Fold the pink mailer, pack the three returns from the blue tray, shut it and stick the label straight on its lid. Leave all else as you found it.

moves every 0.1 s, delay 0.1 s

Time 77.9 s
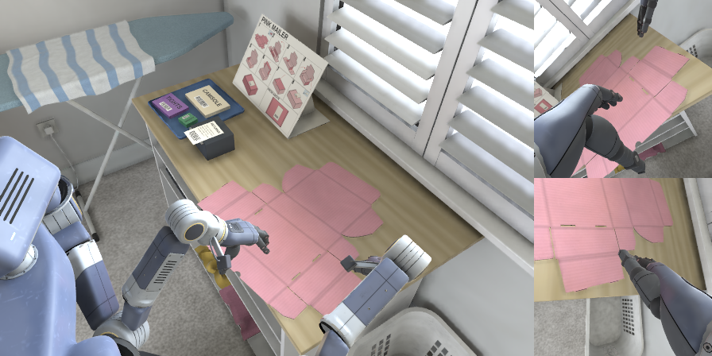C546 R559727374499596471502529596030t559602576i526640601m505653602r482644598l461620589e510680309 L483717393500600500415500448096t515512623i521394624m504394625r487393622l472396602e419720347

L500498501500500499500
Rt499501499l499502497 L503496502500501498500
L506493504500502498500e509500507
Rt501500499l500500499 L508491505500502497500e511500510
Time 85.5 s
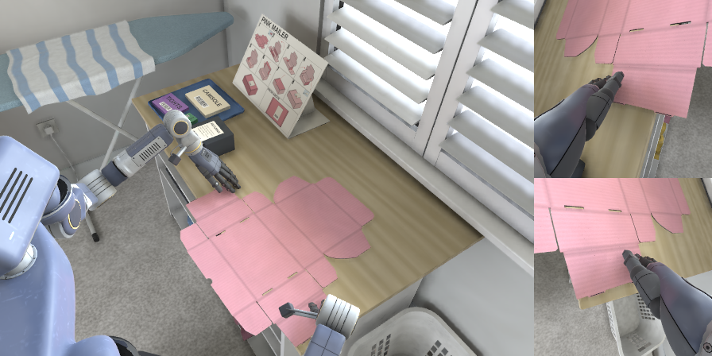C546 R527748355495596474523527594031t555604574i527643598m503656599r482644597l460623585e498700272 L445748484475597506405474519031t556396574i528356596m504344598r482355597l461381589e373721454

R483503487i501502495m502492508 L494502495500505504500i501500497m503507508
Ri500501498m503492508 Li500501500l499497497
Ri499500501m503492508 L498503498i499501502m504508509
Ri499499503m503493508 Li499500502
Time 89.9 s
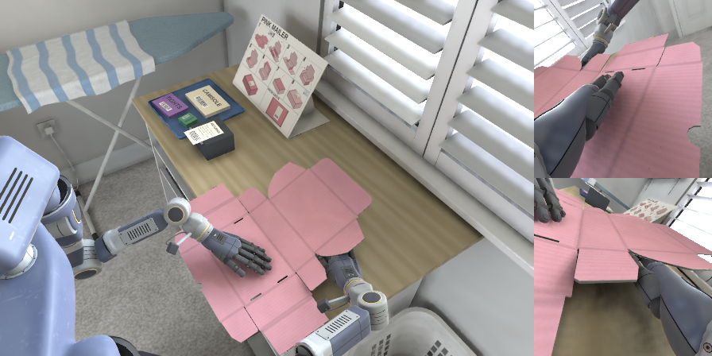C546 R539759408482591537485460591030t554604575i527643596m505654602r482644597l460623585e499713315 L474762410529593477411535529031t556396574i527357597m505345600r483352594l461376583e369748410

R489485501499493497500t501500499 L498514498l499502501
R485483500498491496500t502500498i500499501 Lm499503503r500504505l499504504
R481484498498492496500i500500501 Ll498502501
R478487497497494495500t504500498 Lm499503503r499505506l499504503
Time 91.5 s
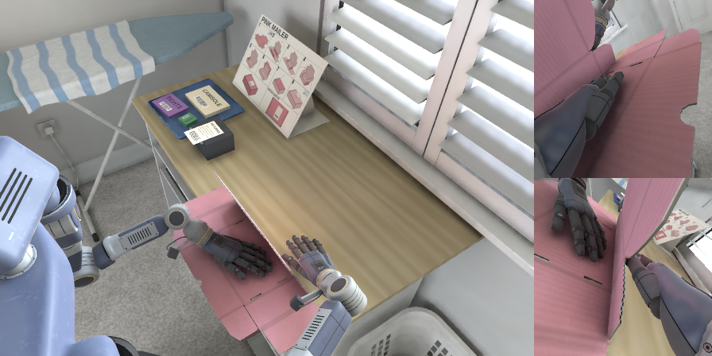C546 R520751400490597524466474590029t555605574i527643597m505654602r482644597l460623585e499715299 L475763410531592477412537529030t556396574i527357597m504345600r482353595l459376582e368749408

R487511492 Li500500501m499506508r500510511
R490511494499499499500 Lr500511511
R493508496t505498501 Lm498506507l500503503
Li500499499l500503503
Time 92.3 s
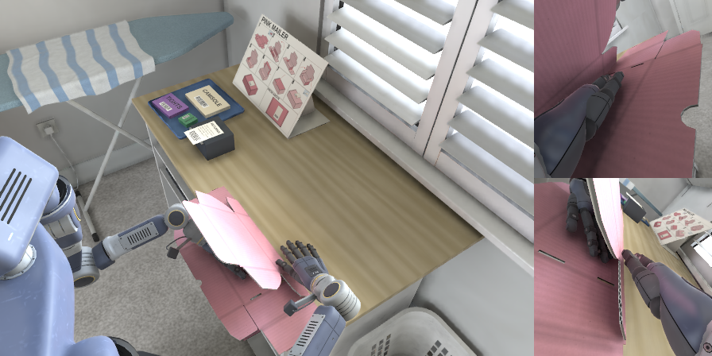C546 R520752400490597524465475590031t558603575i527643597m505654602r482644597l460623585e499715299 L475762410532592477412537529029t556396574i527357597m505347603r482355597l460378585e368749408

R521494514502500500500t505497501 L495511499500500507500m498504504r500510510
R522497514t505497500 Ll501502502
R521502513t502500500 L495505499m498504503
R520506512t502500499 L496497499m498504503
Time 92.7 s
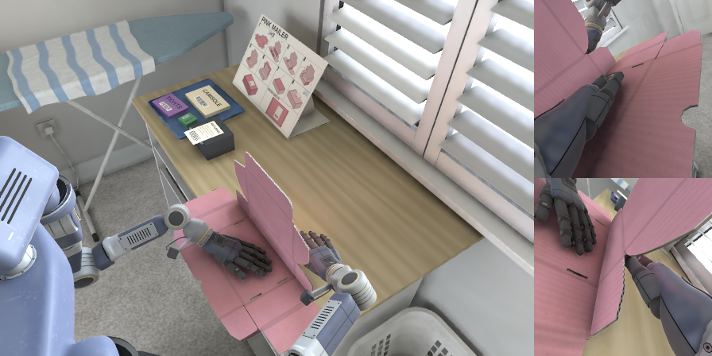C546 R529751406490596525465473590033t562600576i527643597m505654602r482644597l460623585e502711310 L475762410531592477412537528029t556396574i527357596m504348604r482356598l460378586e368749408

R520507508t497502499 L496491499m498503501
R520505503501502499500t494503499 L496487500m499501499l500499499
R518500491501508499500e503497493 L495483501m500498496r500506506l500498498
R516495477500514500500 L494479501m501496496r500499500
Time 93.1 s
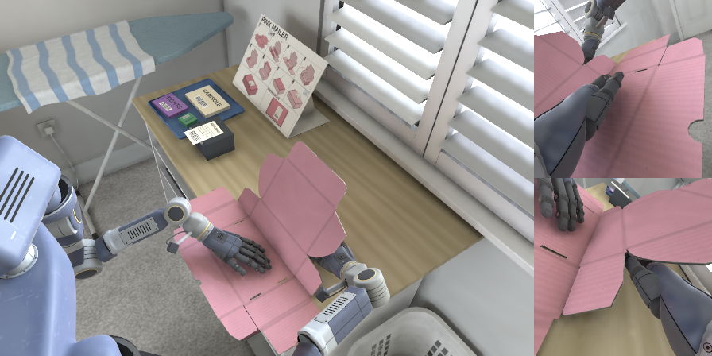C546 R539753407492596526470473591031t557603575i527643597m505654602r482644597l460623585e502708314 L474756411527594477410533529028t556396574i527357596m503350605r482365607l461378586e369747415

R514493467500517500500 L495479501501500503500m501496497r500493493
R515492462500516500500 L497480501502499506500m501498499r500494494
R516493458500513500500 L500481501503498507500r500494494
R517494455500511500500e493504464 L501482501503498507500r500496496
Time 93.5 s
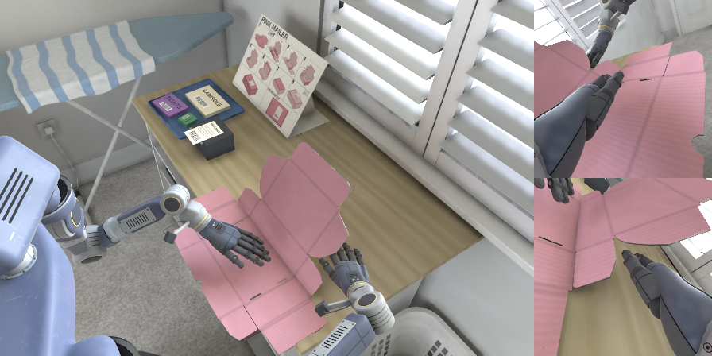C546 R546750390498596527492473596030t556603574i527643597m505654602r482644597l460623585e500712296 L473747411520596480407525528030t556396574i527357596m504346602r482357600l461378586e372743427

R513496453500509500500e490504464 L501482501502498507500
R505496453500508500500e486507464 L501482501503498507500
R489498458501504500500e480511465 L500483501503498507500
R472501464501499500500e475515467 L500484501503498507500
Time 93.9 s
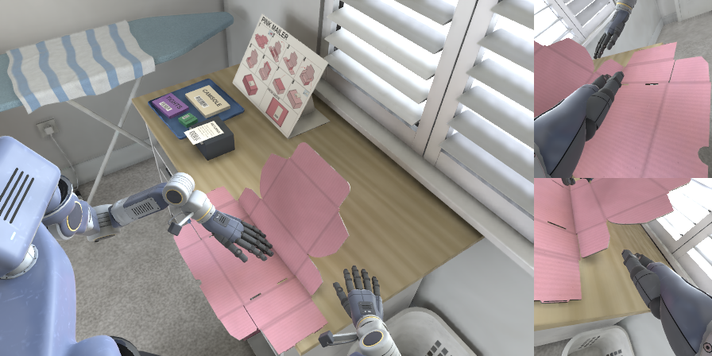C546 R548749370501596528503472596030t556603574i527643597m505654602r482644597l460623585e493716279 L473740412509598485404513526030t556396574i527357596m504347602r482355598l461378586e380735440

R462502469501496500500e472516471 L500485502503499507500
R459502471501495500500e470516474 L500485502503499507500
R458502472501495501500e468515477 L500486502503498507500
R457503473501495501500e466515480 L500487502503498507500
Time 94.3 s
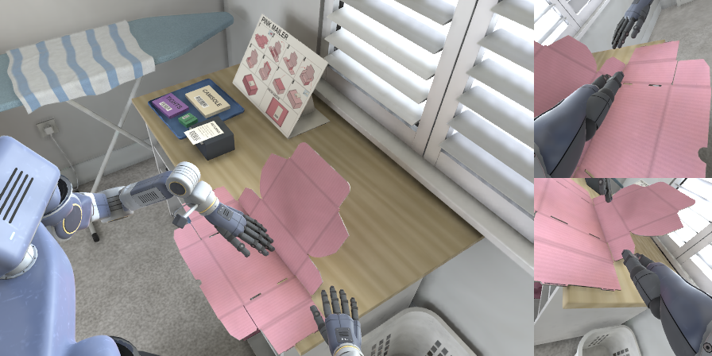C546 R530750357500595530498470595030t556603574i527643597m505654602r482644597l460623585e478723266 L473733413499599490403501524030t556396574i527357596m504347602r482355598l461378586e389727449

R455503477501495501500e464515483 L500488503502498507500
R452503482501494501500e462515487 L499489503503498507500
R449504487501494501500e461515492 L499489503503499507500
R448505492501495501500e459515495 L499490503503499506500
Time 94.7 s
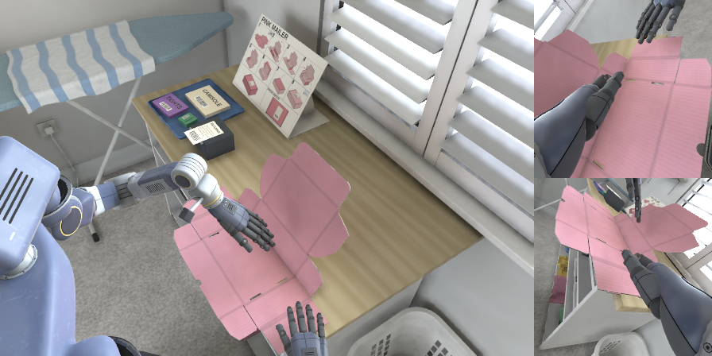C546 R509751349497594533490467594030t556603574i527643597m505654602r482644597l460623585e460731260 L473728414488599494403490522030t556396574i527357596m504347602r482355598l461378586e397718454

R447505497501495501500e460513498 L499492504503498507500
R447505502501495501500e461510500 L498492504503498507500
R452504505501495501500e473497489 L498493504503499506500
R458504507501496501500e497472467 L498495503502499506500
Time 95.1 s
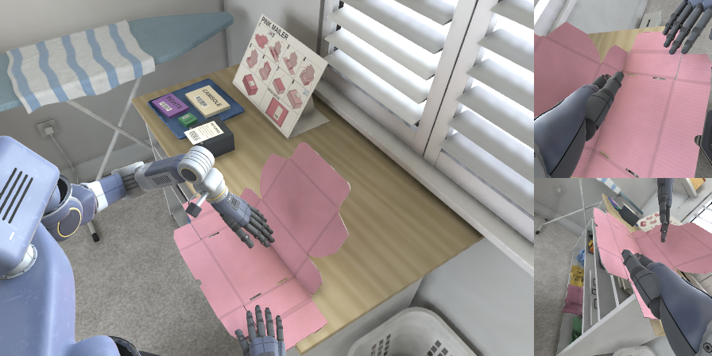C546 R487753350495594534484465592030t556603574i527643597m505654602r482644597l460623585e443734258 L472725416478598498404479518030t556396574i527357596m504347602r482355598l461378586e403712456

R460505507501496501500e511458459 L498496503502498506500
R457506509501496501500e512463469 L498496504503498506500e506485505
R453506513502496500500e514470480 L497496504503499506500e505482507
R451506517502496500500e523474488 L496497505503499507500e506482507
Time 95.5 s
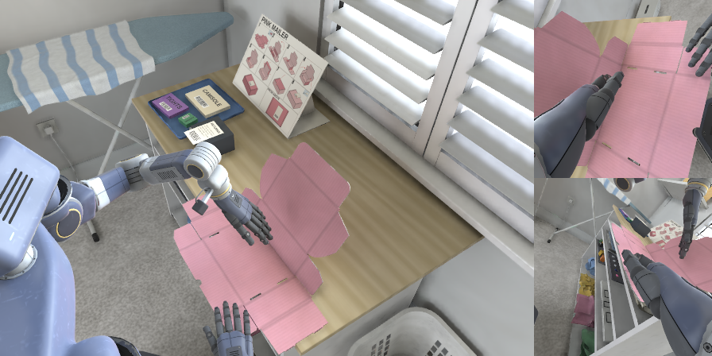C546 R468755355492593536479464591030t556603574i527643597m505654602r482644597l460623585e448718244 L471723418469595501406469515030t556396574i527357596m504347602r482355598l461378586e406705458

R451507518501496501500e533479496 L495498506503498507500e504483506
R453507520501496501500e538490507 L495500507503498507500e503484506
R456506520502497500500e529504514 L495500507503498506500e502486504
R472503512502498500500e513507510 L497500504501499504500e501492502
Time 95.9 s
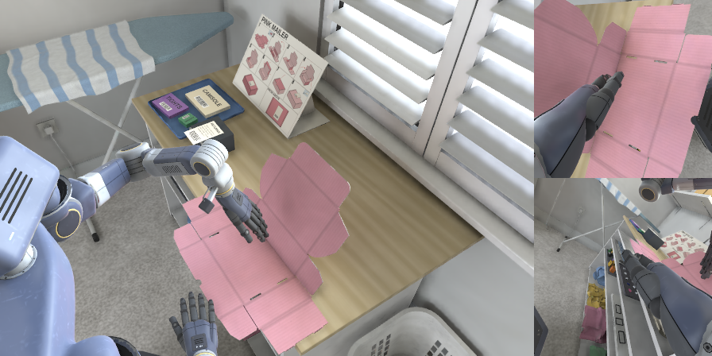C546 R447758364489592537475462589030t556603574i527643597m505654602r482644597l460623585e462713246 L469723421459591505410458511030t556396574i527357596m504347602r482355598l461378586e408698461

R490500504e504503504
hold
hold
hold
hold
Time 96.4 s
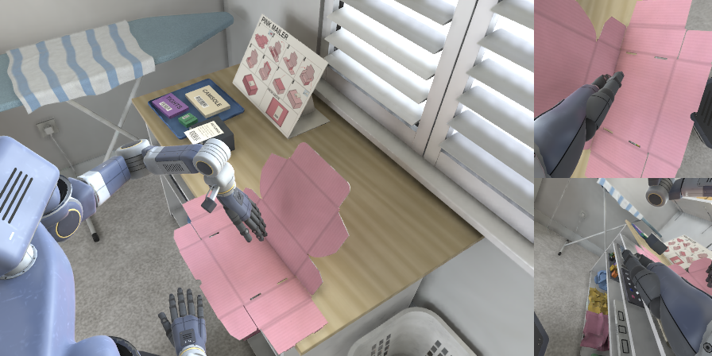C546 R445758365489592537474461588030t556603574i527643597m505654602r482644597l460623585e463714247 L469723422458590505410457511030t556396574i527357596m504347602r482355598l461378586e408698461

R501500499 L498500500
hold
hold
R500500500
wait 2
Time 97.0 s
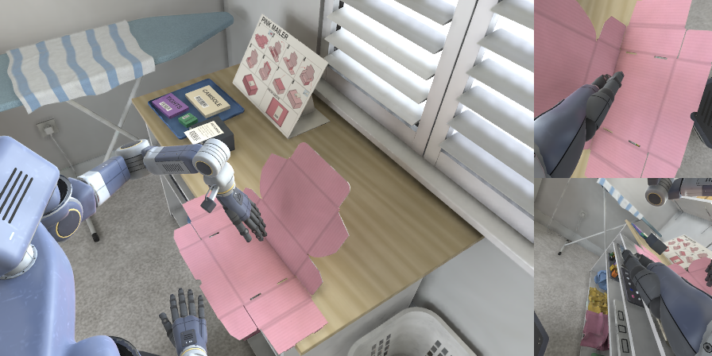C546 R445759365489592537474461588030t556603574i527643597m505654602r482644597l460623585e464714247 L469723422458590505410457511030t556396574i527357596m504347602r482355598l461378586e408698461

Lt504502501i499501501
Lt524521509i498504504m500501500r501501500
Lt529553525i496508507m500510505r502501501l501499499
Lt507585538i496510508m500516506r503507504l504498499
Lt464600531i496509506m500515503r504509504l507498498
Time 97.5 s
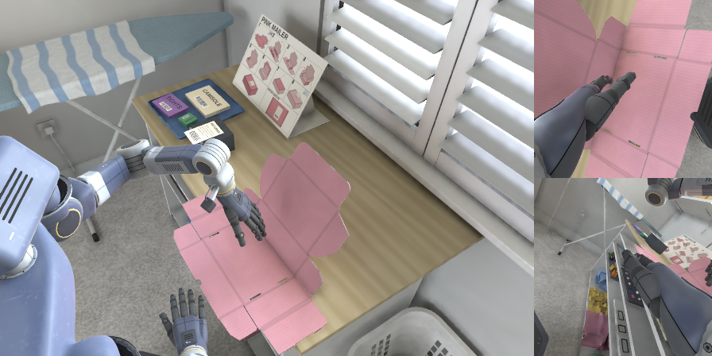C546 R445759365489592537474461588030t556603574i527643597m505654602r482644597l460623585e464714247 L469723422458590505410457511058t582431593i524363602m504354607r484356599l461377585e408698461

Lt435586508m500512500r503510504l507499499
Lt448550495r502506502
Lt471524489
Lt490510492
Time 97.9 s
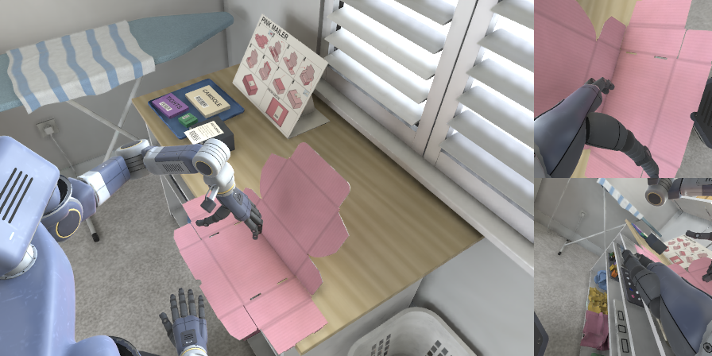C546 R445759365489592537474461588030t556603574i527643597m505654602r482644597l460623585e463714247 L469723422458590505410457511096t522530613i521370607m504369608r487368604l469375584e408698461

Lt496505495r500501500
R497501502 L499501499501500501500t498499500i500501501m500501500r500503503l501501502
R492502506e502508506 L500505498501499503500t499493505i500504503m500502501e504494500
R489504508e505510509 L501508498500499505500t500496504i500505504m500505504r500505504l501503504e505491501
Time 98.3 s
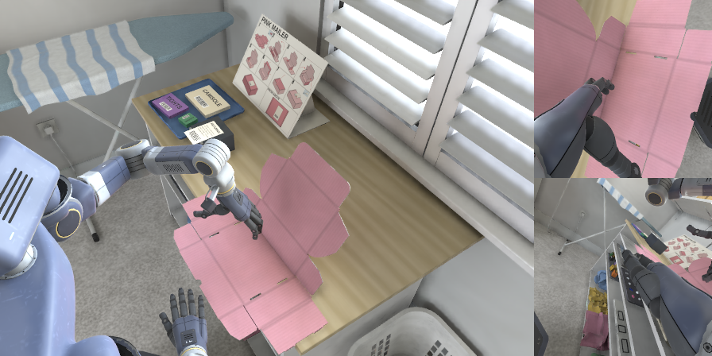C546 R445759366489592537474461588030t556603574i527643597m505654602r482644597l460623585e464715248 L469723421456590505411456510096t515535608i521371607m504370608r488370606l470376584e409697461

R488506509e505510510 L501508498500499506500i500504504e506491500
R490507509e502511510 L500508498501499506500t500499502i500504504m500504504r500505504l501504505e507491499
R492509508e502510509 L501508498501499506500t500498502i500504503m500504504l501503503e507491499
R494511506 L501508498500498506500t500497502i500505504m500504504r500505504l501504504e507492499
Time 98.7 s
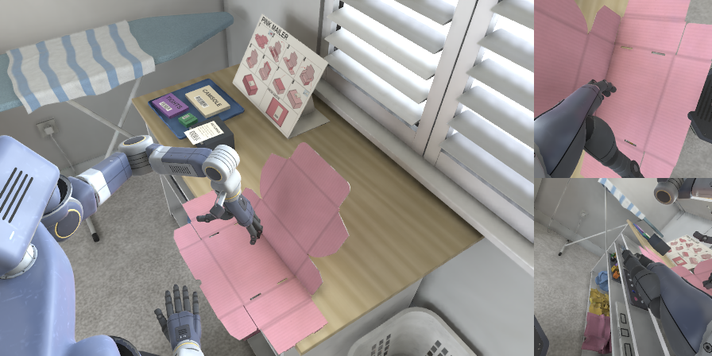C546 R440762370489592537474461588030t556603574i527643597m505654602r482644597l460623585e465720252 L469727421448585505415448508096t515531612i521376613m504375613r488376610l471380589e412693461

R497513504 L501508498500498506500t500497501m500504503e508493498
R499514503e511501507 L501508499501499505500t500497502i501505504m500505504r500505503l501503503e508493498
R500514504 L501508498501499505500l500503503e509493497
R503512505 L502508498500499506500t500494504i500505503m500505503r500505503l500504504e509496496
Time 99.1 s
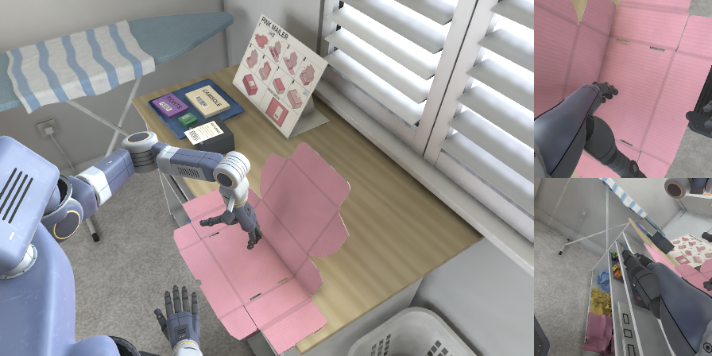C546 R439768372489592537474461588030t556603574i527643597m505654602r482644597l460623585e468722255 L470731420440580504420440506096t515527615i521382617m504381618r488381614l472384593e415690460

R506508507 L502508499500499506500t500494504i500505503m500502501l500504503e510498495
R507504509 L501510499501499505500t500486505i499511504m500506502r500503502l500503502e507501496
R509501509 L501511500t500500499i500501501m500502502
R511500509 L500512500500500501500t500498501i500500501m499500500
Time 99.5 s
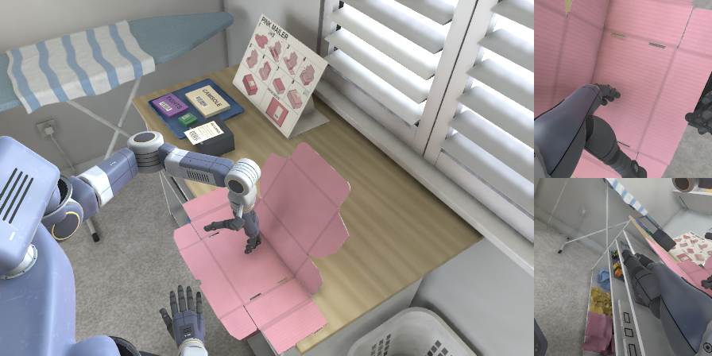C546 R442771375489592537474461588030t556603574i527643597m505654602r482644597l460623585e472723259 L470735420434575504425434504096t515516620i521391621m504386620r488386617l472389597e418690458

R511499509 L499514499t500488503i500506502m500503500
R508493507 L499511499t500502499i500499499m500500501
R503482503500500499500 L496509500500500502500t500499500i501501500m500499501
R501473501499500499500 L495508500t500508497i501493497m500495500
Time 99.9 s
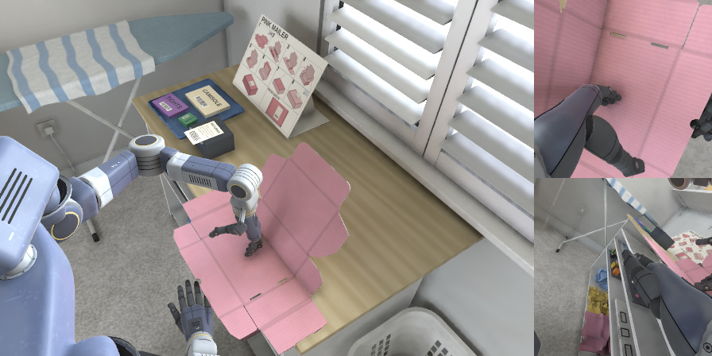C546 R447769378489592537474461588030t556603574i527643597m505654602r482644597l460623585e475723261 L472738419435576504424435504096t515514620i520393622m504391621r488387617l472389597e418691458

R503469502l500500501 Lt500504499i501492497m500494500
R507470505499500499500l500501500 Li502490497m500493500r499498500
R511473507498500499500 Li502489496m500492500r499498500
R515477510498500499500l500499501 Li502488495m500491499r499498500
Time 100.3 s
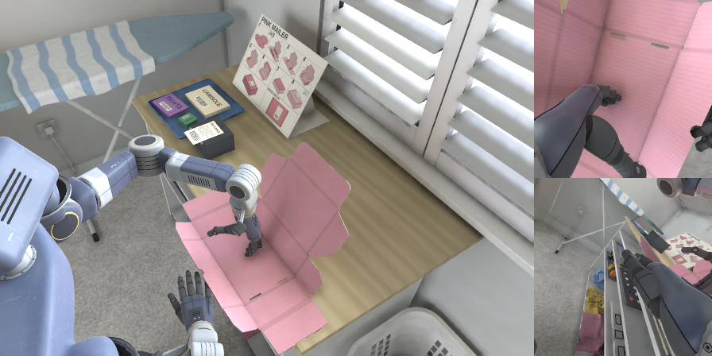C546 R449757379489593535474464589030t556603574i527643597m505654602r482644597l461622587e477723264 L472738419436577504423436504096t515519619i520393622m504390621r488386618l472389597e417692458

R520482512l500499501 Li502488494m500491499
R523488514499500499500l497504495 Li502487494m500490499
R525495515498500499500l496506492 Lm500490499
R525500515498501499500l495506492 Li502487495m500489499
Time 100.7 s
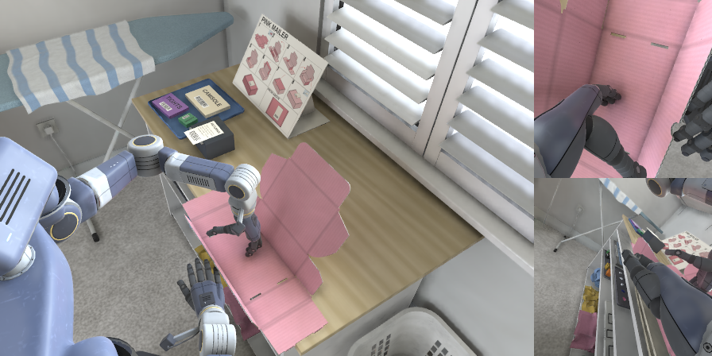C546 R457751384490594532472467590030t556603574i527643597m505654602r482644597l464619590e484721271 L471738419436577504423436504096t515519619i521390621m504389621r487386618l472389597e417691458

R525505515498501499500
R521508512l494503496 L494511501500500501500i502488494m500489498
R514508507 L491514501499500493500i502488493m500489498r501501500
R509508504l494500499 L488517501499500488500i502488492m500488497
